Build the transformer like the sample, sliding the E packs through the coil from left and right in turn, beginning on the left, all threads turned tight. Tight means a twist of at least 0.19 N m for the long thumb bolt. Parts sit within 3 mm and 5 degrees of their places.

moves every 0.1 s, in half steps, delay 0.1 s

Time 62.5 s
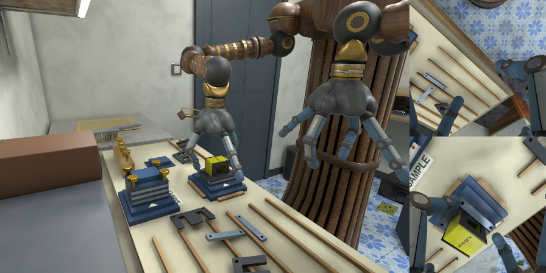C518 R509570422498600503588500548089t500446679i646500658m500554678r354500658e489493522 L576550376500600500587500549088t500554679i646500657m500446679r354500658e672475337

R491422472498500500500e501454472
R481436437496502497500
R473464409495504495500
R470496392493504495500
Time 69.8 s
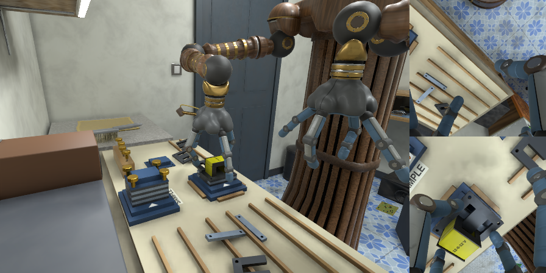C518 R508574424495599509588500548075t500454679i616500677m499548679r384500677e490492517 L576550376500600500587500549088t500554679i646500657m500446679r354500658e672475337

R517500473e513498464
R511502484t500526488i503500499m501461482r498500499
R505500493t500514494i514500492m501478491r486500492
Rt500498499i517500490m501498498r477500486
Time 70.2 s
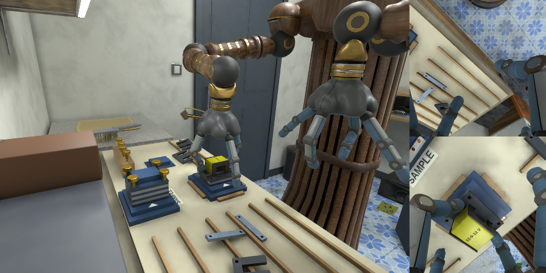C518 R511574418495599510588500548075t500454678i620500675m499548679r380500675e492492513 L576550376500600500587500549088t500554679i646500657m500446679r354500658e672475337

Rt500493500i521500487m501506500r482500489
Rt500492501i519500486m501507500r484500489
Rr490500491
Rt500498500m500502500
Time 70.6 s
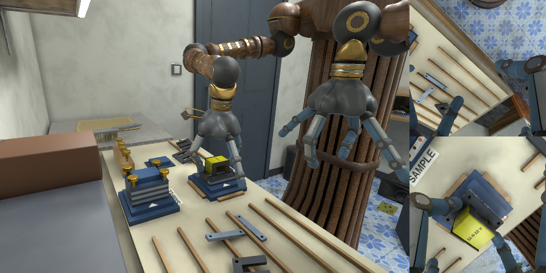C518 R511574418495599509588500548088t500446679i641500662m500554679r358500661e492492513 L576550376500600500587500549088t500554679i646500657m500446679r354500658e672475337

Ri505500496r496500497
Ri505500496
hold
Ri503500497
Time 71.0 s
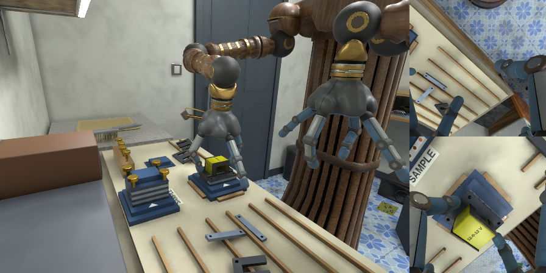C518 R511574417495599509588500548089t500446679i644500660m500554679r353500657e492492513 L576550376500600500587500549088t500554679i646500657m500446679r354500658e672475337

hold
hold
R501482506 L488506500500514500500
R499466516 L470516496498530502500
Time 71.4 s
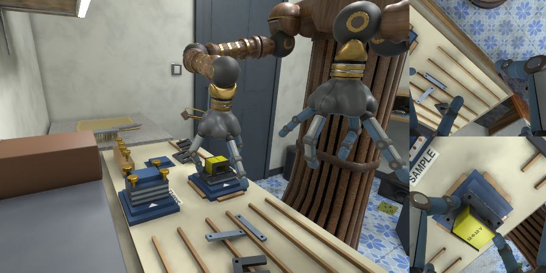C518 R511574418495599509588500548089t500446679i646500658m500554679r354500657e492491513 L575550376500600500588500548088t500554679i646500657m500446679r354500658e671476337

R492464551498500500500 L445532489498552502500
R487470591496500497500e468488592 L426544484498574502500e428522492
R482480617495500495500e467494618 L414552483498584502500e420520493
R480488624495500495500e475502628 L410552483495588503500e416520494
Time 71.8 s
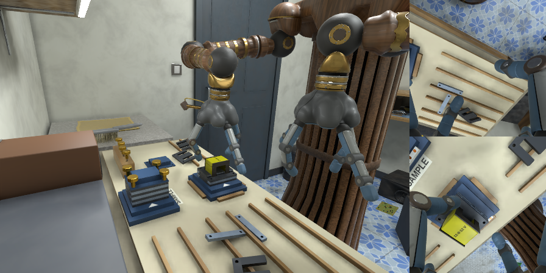C518 R509567431496600507588500548089t500446679i646500658m500554679r354500657e486488531 L562558373499600500600501504088t500554679i646500657m500446679r354500658e657480335

R481492623495500495500e484506627 L410552481495588503500e419520499
R483494619496500497500e492504627 L414552479495586503500e420520503
R484494617496500497500e500502626 L414552479493584505500e419522507
R484494615497500495500e508502626 L416552480493582505500e421518509
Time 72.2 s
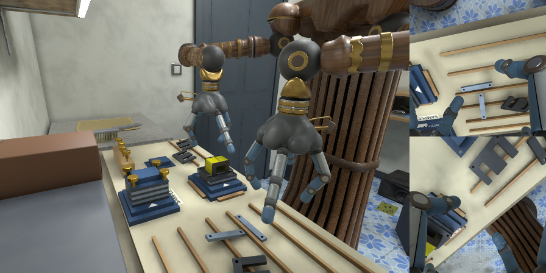C518 R504565460498600501588501548089t500446679i646500658m500554679r354500657e484489561 L540572367497600499576501434088t500554679i646500657m500446679r354500658e639484335

R487502591497500495500e512504596 L437544488495562503500
R492514553e510510555 L467534494497534504500
R497514524 L488520498498514502500
L498506498
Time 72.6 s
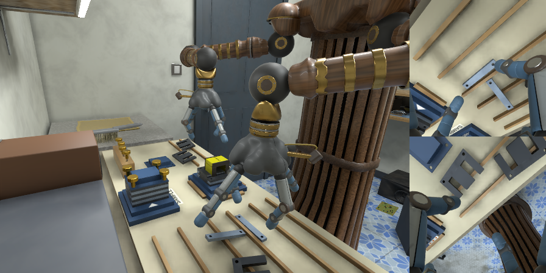C518 R502567473500600499588500548089t500446679i646500657m500554679r354500657e486490576 L531580365496600498551500414088t500554679i646500657m500446679r354500658e631487336

hold
hold
L500510502500500502500
L500522500
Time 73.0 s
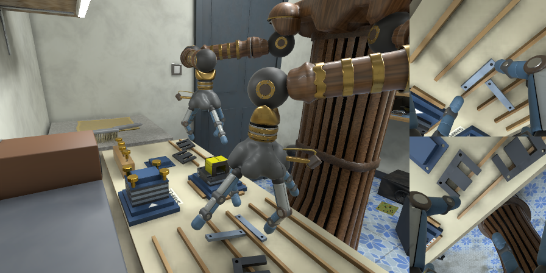C518 R502567473500600500588500548089t500446679i646500657m500554679r354500657e486490576 L530581365496600498551500414088t500554679i646500657m500446679r354500658e631487336

L500526500
R502498502 L500522502
L502512502
hold
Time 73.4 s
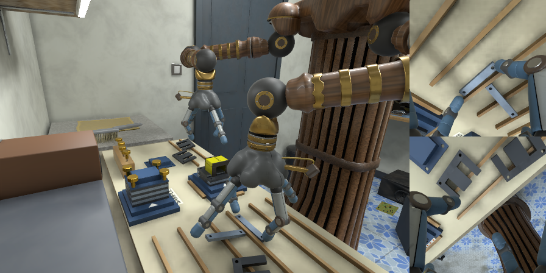C518 R502567473500600500588500548089t500446679i646500657m500554679r354500657e486490576 L530586365496600498551500414088t500554679i646500657m500446679r354500658e631491337

hold
Lt500497500m500502500
Lt500492500m500508500
Lt500488500m500512500
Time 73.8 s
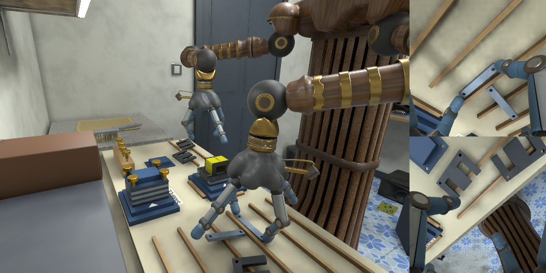C518 R502567473500600500588500548089t500446679i646500657m500554679r354500657e486490576 L530586365495600498551500414085t500552679i646500657m500447679r354500658e631491337

Lt500489500m500512500
Lt500498499i499500501m500505498r501500501
Lt500494496i495500505m500512495r504500504
Lt500489495i492500506m500518493r508500507
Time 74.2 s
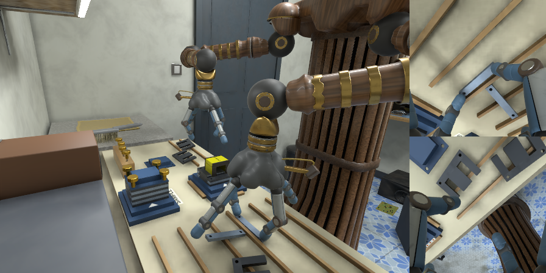C518 R502567473500600500588500548089t500446679i646500657m500554679r354500657e486490576 L530586365495600498551500414075t500546679i645500658m500452680r355500658e631491337

Lt500489496i492500506r509500507
Li492500506m500517494r508500507
Li492500505r508500506
Li492500505r508500505
